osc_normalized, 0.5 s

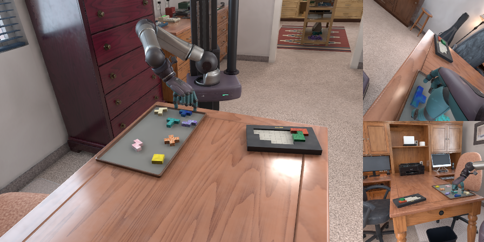R 422 -121 39, 0 0 -100, 46 89 0, 48, tips 15 3 125, 15 89 125, 6 44 74, -10 41 65, -22 39 59. Camera 1424 -113 550, -87 -2 -50, 1 100 -6

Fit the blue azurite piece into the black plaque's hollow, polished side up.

[0.003, -0.004, -0.072, 0.000, 0.000, 0.000, 0.27, 0.000, 0.029, 0.000, 0.000, -0.037, 0.000, 0.000, 0.000, 0.000, 0.000, 0.000, 0.000, 0.000, 0.000, 0.000]
